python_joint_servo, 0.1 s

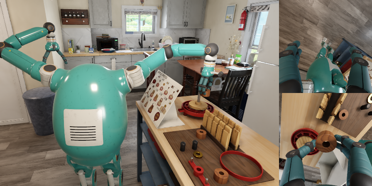R joints 112 63 85 101 70 96 -95, 34 -651 241, 0 0 -100, -66 75 0, 42, tips 0 -29 145, 12 30 146, -12 30 146. L joints 123 98 -73 115 -55 110 0, 323 324 338, 0 0 -100, 64 -77 0, 126, tips 0 75 145, 12 -74 147, -12 -74 147. Torso joints 468. Base. Camera -942 -246 605, 93 -2 -36, -2 -100 1
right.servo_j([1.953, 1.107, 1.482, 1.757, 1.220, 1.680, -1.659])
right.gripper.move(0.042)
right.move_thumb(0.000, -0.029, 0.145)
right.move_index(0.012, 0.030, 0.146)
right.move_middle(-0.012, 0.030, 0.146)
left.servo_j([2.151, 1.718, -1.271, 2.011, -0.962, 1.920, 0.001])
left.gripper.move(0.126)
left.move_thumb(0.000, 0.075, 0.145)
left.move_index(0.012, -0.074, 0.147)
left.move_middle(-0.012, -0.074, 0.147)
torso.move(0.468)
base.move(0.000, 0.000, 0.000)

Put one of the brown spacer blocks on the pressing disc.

right.servo_j([1.996, 1.029, 1.482, 1.682, 1.212, 1.705, -1.504])
right.gripper.move(0.027)
right.move_thumb(0.000, 0.000, 0.133)
right.move_index(0.012, 0.006, 0.139)
right.move_middle(-0.012, 0.005, 0.138)
left.servo_j([2.155, 1.720, -1.268, 2.011, -0.960, 1.923, 0.002])
